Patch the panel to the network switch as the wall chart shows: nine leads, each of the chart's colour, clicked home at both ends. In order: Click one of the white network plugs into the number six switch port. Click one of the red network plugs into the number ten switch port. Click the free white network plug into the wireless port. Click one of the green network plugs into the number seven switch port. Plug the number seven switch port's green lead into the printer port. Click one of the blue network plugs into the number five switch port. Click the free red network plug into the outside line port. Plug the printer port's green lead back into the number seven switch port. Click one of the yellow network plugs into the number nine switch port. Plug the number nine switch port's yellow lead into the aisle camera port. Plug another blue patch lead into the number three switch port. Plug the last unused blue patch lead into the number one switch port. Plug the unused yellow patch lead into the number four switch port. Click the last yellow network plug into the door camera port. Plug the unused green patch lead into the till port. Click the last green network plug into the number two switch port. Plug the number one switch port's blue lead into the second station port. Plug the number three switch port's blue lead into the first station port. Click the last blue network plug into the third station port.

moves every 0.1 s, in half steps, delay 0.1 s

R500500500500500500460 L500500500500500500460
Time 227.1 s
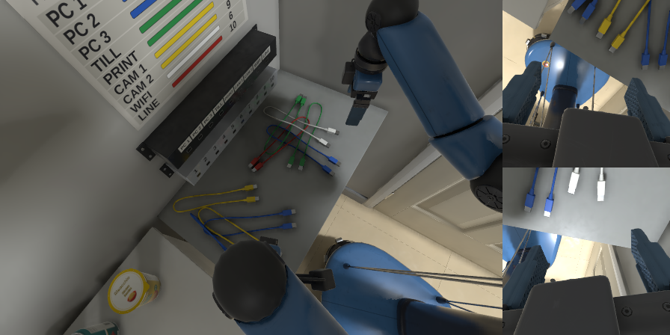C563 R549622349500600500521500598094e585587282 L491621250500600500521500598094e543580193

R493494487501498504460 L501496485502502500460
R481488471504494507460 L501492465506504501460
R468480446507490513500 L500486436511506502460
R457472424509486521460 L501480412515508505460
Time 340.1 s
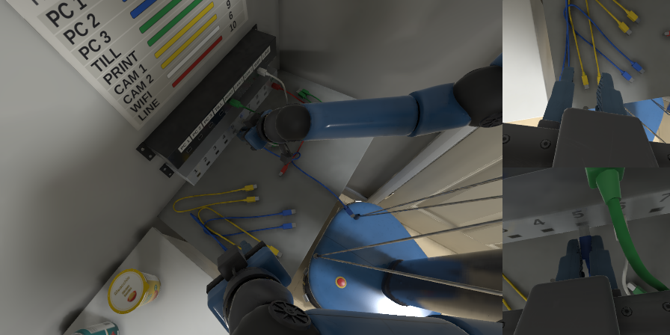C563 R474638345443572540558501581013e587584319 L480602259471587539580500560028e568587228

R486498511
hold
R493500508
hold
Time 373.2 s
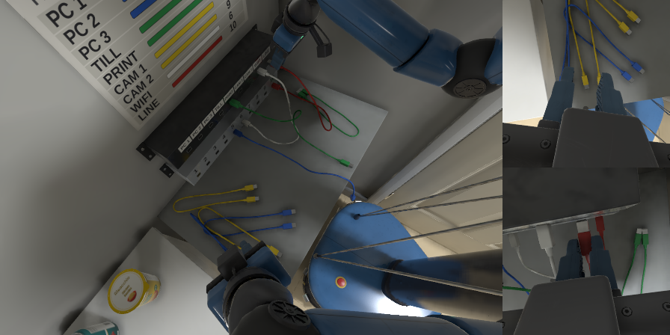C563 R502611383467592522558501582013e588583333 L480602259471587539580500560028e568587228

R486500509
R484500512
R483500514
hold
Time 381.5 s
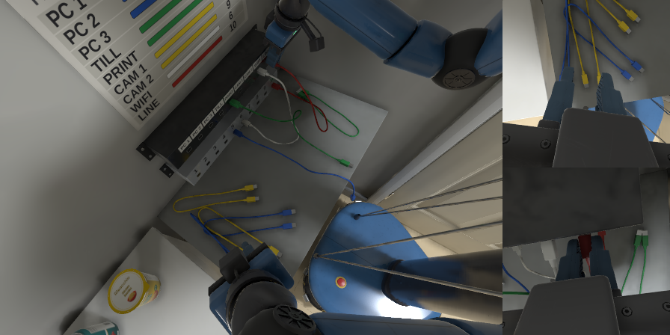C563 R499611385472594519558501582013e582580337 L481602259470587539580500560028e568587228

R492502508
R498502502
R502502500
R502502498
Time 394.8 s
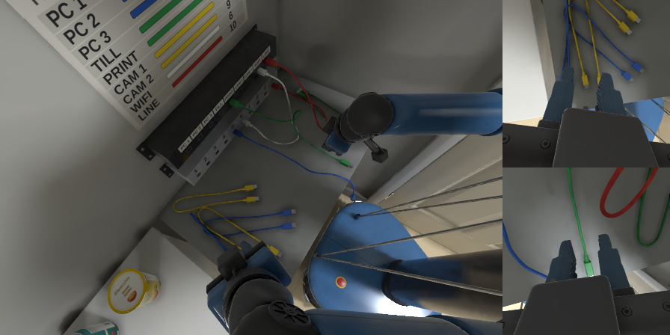C563 R536647336493594534556475579028e620588318 L480602259471587539580500560028e568587228

R492540508
hold
hold
hold
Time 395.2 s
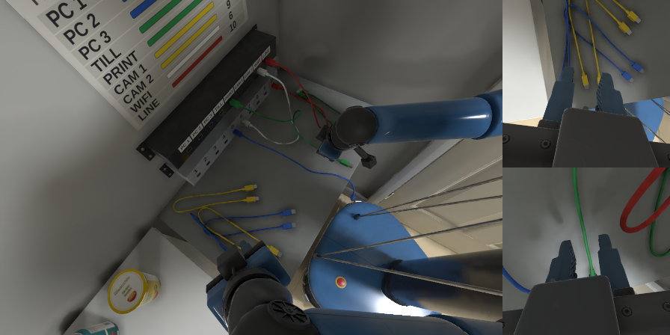C563 R535652337494594534556475579028e618588318 L480602259471587539580500560028e568587228

hold
R497510505498500500494
R492522510
R491530514
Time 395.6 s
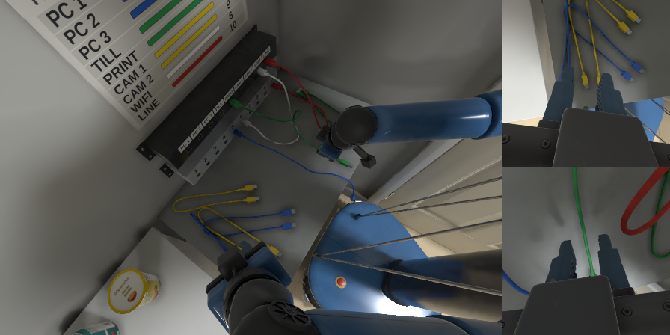C563 R534654338493594533556476579026e618588318 L480602259471587539580500560028e568587228

R493534514
R494528511
R496520509
R499512504
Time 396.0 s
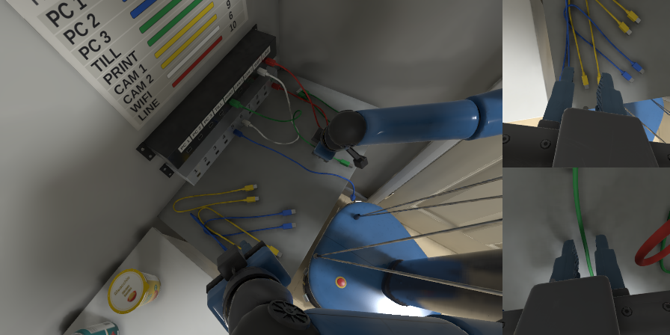C563 R533660341494594533556476579022e615588318 L480602259471587539580500560028e568587228

hold
hold
R500500500500500500478
hold
hold
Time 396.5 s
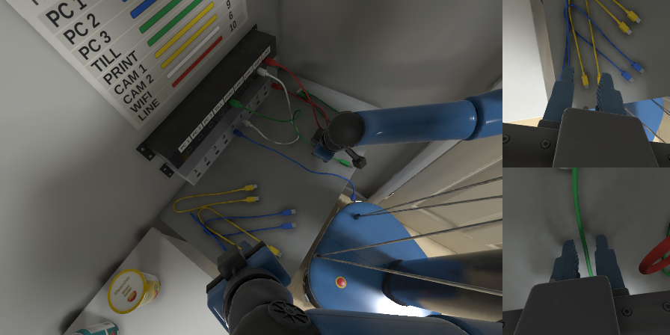C563 R533661341494594533556476579022e614588318 L480602259471587539580500560028e568587228

hold
hold
hold
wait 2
R502484491491508504500
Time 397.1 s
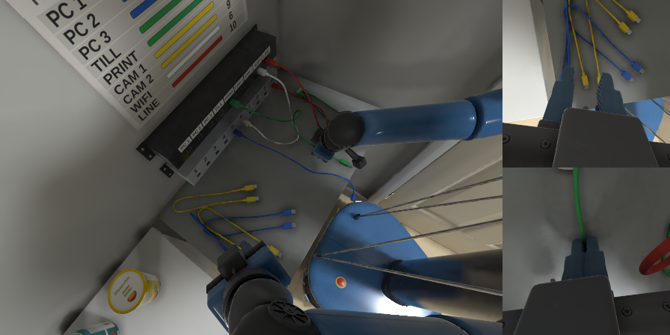C563 R533661341494594533556476579004e614588318 L480602259471587539580500560028e568587228

R502468481479516509500
R504466472466528512500
R502470465456540514500
R502474461450546513500
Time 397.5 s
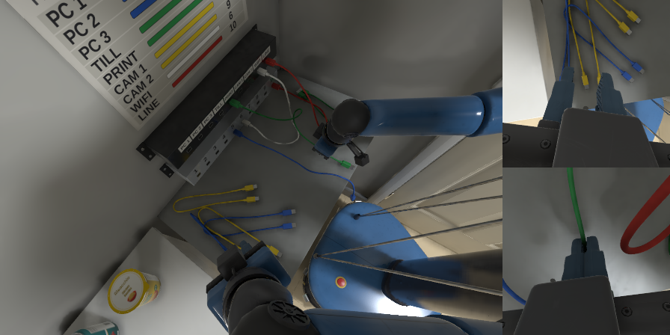C563 R533656337491598519566491574004e617588318 L480602259471587539580500560028e568587228

R502476461445550512500
R500478463445552510500
R500478463446552506500
R500480463445552500500
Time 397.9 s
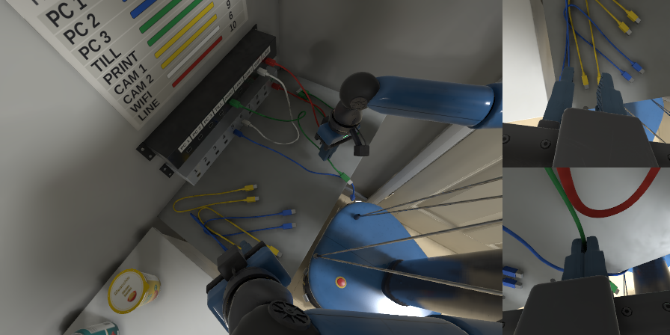C563 R533650328482596480590524536004e621588316 L480602259471587539580500560028e568587228

R501480465446552497500
R499482467448552495500
R499482469447552491500
R499482469444552490500
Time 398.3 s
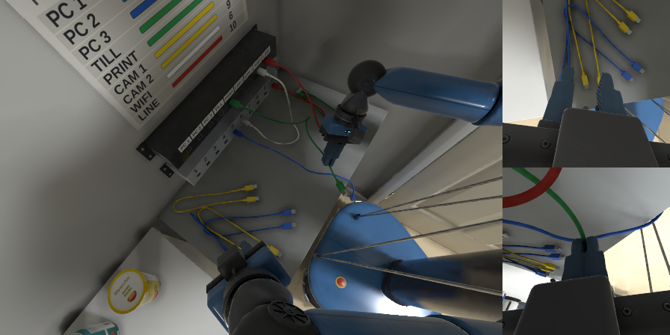C563 R533646321472585456596527493004e622588315 L480602259471587539580500560028e568587228

R498482472444552488500
R498482472446550485500
R498482474447550483500
R499484476445548481500
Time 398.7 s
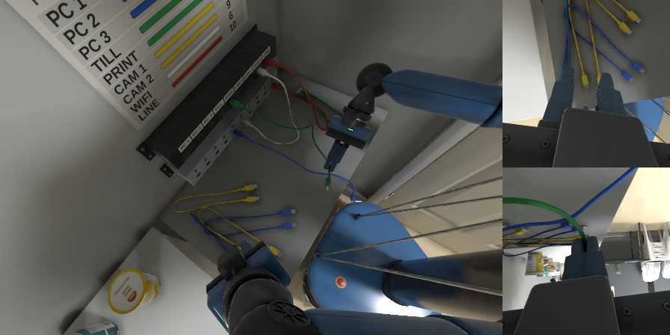C563 R533642315458566437586505449004e625587312 L480602259471587539580500560028e568587228

R497482476445548481500
R499484476444546479500
R499484478444544478500
R498484480444544478500
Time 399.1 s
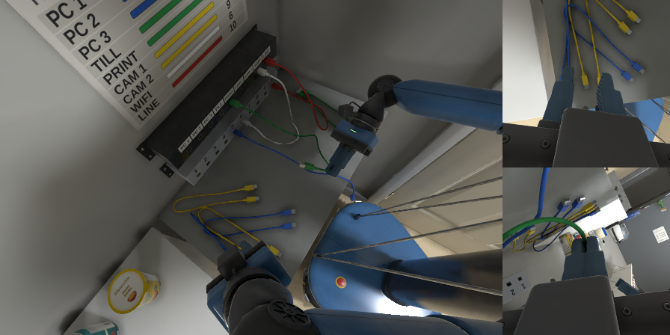C563 R533638309441543432556461427004e631586308 L480602259471587539580500560028e568587228

R498486482442544478500
R498486482442542478500
R498486482441540476500
R499488484440540476500
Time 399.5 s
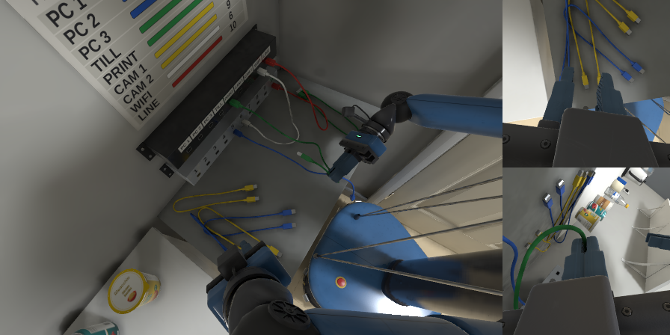C563 R532635305426527438523423440004e639584305 L480602259471587539580500560028e568587228

R499488484440540478500
R499490486444536479500
R499490488447532481500
R500492490456526485500
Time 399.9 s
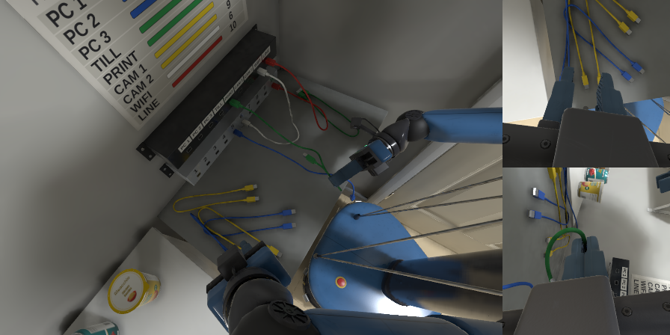C563 R532633302415517450497404472004e645582306 L480602259471587539580500560028e568587228

R501494494469520488500
R499496496484512493500
hold
hold
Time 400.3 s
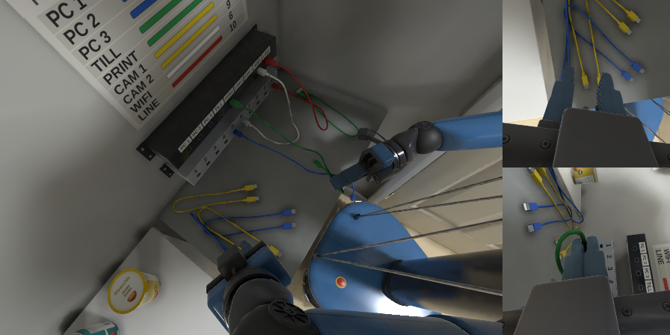C563 R532632300409514460485401498004e651580311 L480602259471587539580500560028e568587228

R500500500
hold
hold
R500498500500498500500 L503500503
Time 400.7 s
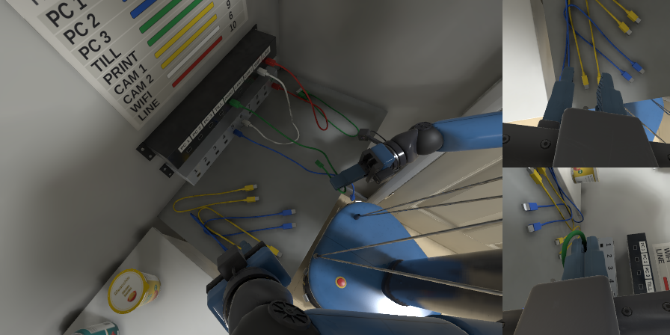C563 R532632300409514460486401497004e651580311 L480602259471587539580500560028e568587228

R498498500499492504500 L514504517503496495500
R498498498502486508500 L529510537506492490500
R499500496504474509500 L546516562507486486500
R499500496508464510500 L561522581508482482500
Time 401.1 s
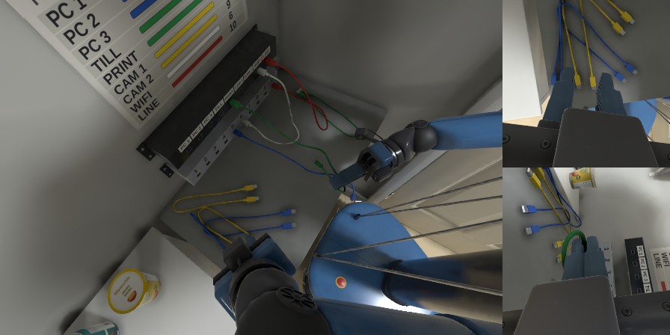C563 R531632300411512455489401497004e648581309 L483604263472588540578496563028e570587226

R501504496513458512500 L567526590510482479500
R501506496518458515500 L570530595509482477500
R501506496522460518500 L568534598508484480500
R500506498524462523500 L566536596506486482500
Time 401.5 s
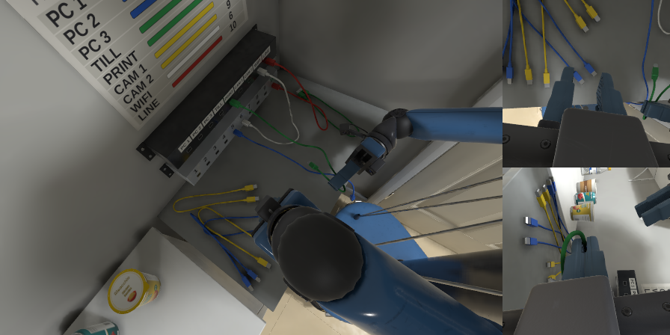C563 R531632299429509430503401484004e632586309 L499610285481589542565480573028e570586216

R500504498521466528500 L561538593507488486500
R500504498519472529500 L554540586506490489500
R500504498513482524500 L542534569
R500504500508488519500 L529526547
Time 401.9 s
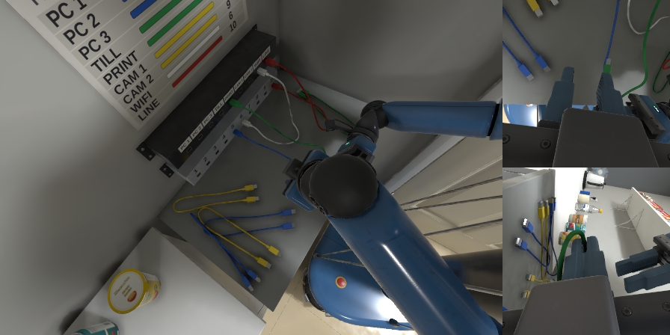C563 R531634299445508417528408473004e622588314 L511619304485589543556472578028e563587216

R500502500505494511500 L513514524
L506504507502500498500
hold
L500500500502500500500
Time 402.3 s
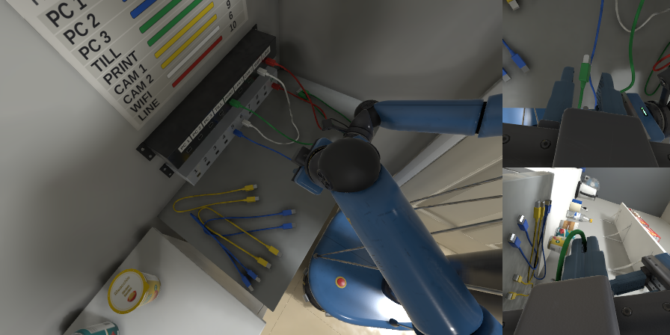C563 R531634299448506415535411471004e621588315 L514622309486589543556471578028e561587216

hold
hold
R502500500509498494500 L500502498491496506500
R502500500518496488500 L501506496484492510500
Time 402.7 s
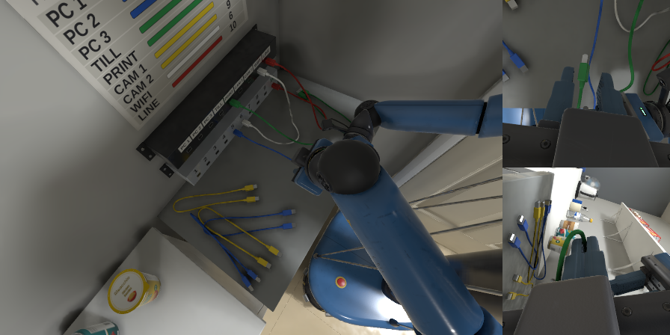C563 R531634299448507415535411471004e621588315 L514622309486589544556470577028e562587216

R502502498527496484500 L503506495482488512500
R502502498535498480500 L503506493485488514500
R500502502541504481500 L503504495490494508500
R501502504542508485500 L502500498497498503500
